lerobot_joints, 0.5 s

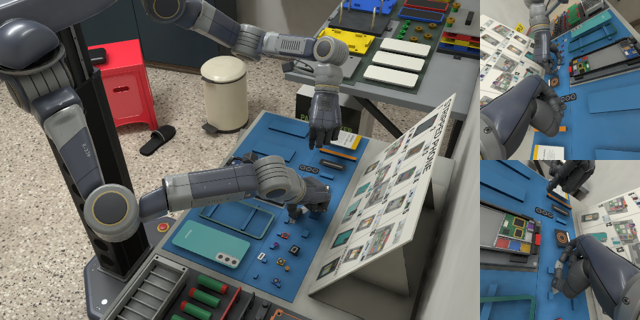R joints 23 62 -80 65 81 -53 -33, 567 -6 -4, 1 3 -100, 40 92 3, 5, tips 18 32 106, 18 61 108, 7 43 68, -9 40 61, -21 40 55. L joints 46 53 -62 77 81 -82 -50, 519 168 49, -6 -8 -99, -35 94 -5, 0, tips 21 -44 80, 18 -47 124, 6 -43 74, -10 -40 66, -22 -39 60. Torso joints 587. Base. Camera 798 -706 834, -36 64 -67, 89 46 -5
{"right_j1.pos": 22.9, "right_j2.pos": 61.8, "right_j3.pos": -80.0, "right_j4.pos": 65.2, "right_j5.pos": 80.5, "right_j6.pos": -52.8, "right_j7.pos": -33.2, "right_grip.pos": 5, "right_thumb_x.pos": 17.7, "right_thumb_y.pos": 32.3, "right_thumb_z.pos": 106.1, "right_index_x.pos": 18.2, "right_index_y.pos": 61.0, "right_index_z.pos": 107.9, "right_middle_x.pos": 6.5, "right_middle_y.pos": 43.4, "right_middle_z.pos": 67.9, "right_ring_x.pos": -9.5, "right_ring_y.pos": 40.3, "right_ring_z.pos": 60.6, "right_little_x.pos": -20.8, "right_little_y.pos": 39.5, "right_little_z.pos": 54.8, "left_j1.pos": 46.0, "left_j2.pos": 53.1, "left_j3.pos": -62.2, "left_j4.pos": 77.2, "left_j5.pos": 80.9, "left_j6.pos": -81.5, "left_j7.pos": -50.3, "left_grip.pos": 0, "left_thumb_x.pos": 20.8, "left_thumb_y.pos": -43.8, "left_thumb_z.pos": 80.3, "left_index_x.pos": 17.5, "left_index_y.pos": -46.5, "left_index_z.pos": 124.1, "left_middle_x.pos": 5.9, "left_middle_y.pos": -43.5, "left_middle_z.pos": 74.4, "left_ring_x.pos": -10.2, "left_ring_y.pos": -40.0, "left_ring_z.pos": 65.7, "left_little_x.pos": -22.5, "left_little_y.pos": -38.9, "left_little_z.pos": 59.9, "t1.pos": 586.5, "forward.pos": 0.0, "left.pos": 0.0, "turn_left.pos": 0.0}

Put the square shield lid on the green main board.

{"right_j1.pos": 25.5, "right_j2.pos": 64.4, "right_j3.pos": -81.6, "right_j4.pos": 77.5, "right_j5.pos": 66.7, "right_j6.pos": -53.6, "right_j7.pos": -5.6, "right_grip.pos": 0, "right_thumb_x.pos": 18.2, "right_thumb_y.pos": 36.0, "right_thumb_z.pos": 104.3, "right_index_x.pos": 18.9, "right_index_y.pos": 56.6, "right_index_z.pos": 105.6, "right_middle_x.pos": 6.5, "right_middle_y.pos": 43.4, "right_middle_z.pos": 64.4, "right_ring_x.pos": -9.9, "right_ring_y.pos": 41.6, "right_ring_z.pos": 56.5, "right_little_x.pos": -20.9, "right_little_y.pos": 40.4, "right_little_z.pos": 52.5, "left_j1.pos": 46.1, "left_j2.pos": 53.1, "left_j3.pos": -62.1, "left_j4.pos": 77.3, "left_j5.pos": 80.9, "left_j6.pos": -81.6, "left_j7.pos": -50.2, "left_grip.pos": 0, "left_thumb_x.pos": 20.9, "left_thumb_y.pos": -43.9, "left_thumb_z.pos": 79.9, "left_index_x.pos": 17.3, "left_index_y.pos": -47.6, "left_index_z.pos": 124.8, "left_middle_x.pos": 5.8, "left_middle_y.pos": -43.4, "left_middle_z.pos": 74.1, "left_ring_x.pos": -10.2, "left_ring_y.pos": -40.0, "left_ring_z.pos": 65.6, "left_little_x.pos": -22.4, "left_little_y.pos": -38.9, "left_little_z.pos": 59.8, "t1.pos": 586.2, "forward.pos": -0.2, "left.pos": 0.1, "turn_left.pos": 0.0}
